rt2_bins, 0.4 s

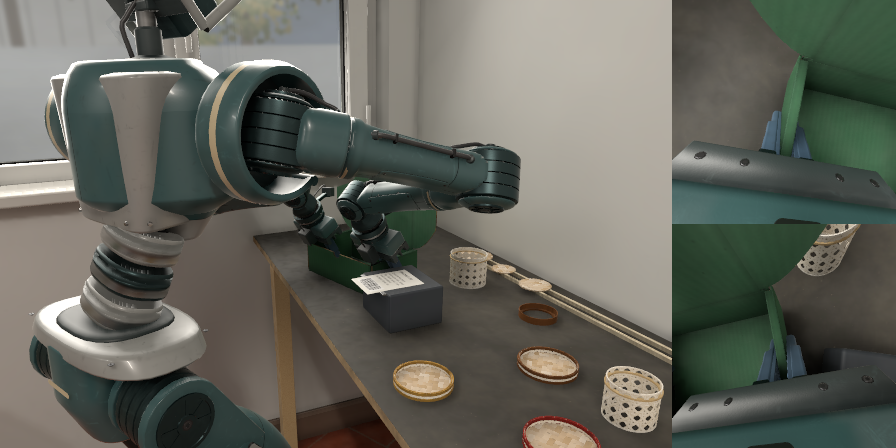R 455 -147 38, 52 -10 -85, -19 -98 0, 9. L 498 58 21, 50 -9 -86, -19 -98 -1, 10. Base. Camera -417 -701 454, 74 61 -29, 63 -78 -2

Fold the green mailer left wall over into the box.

0 128 128 128 128 128 128 240 128 129 128 128 128 129 235 128 128 128
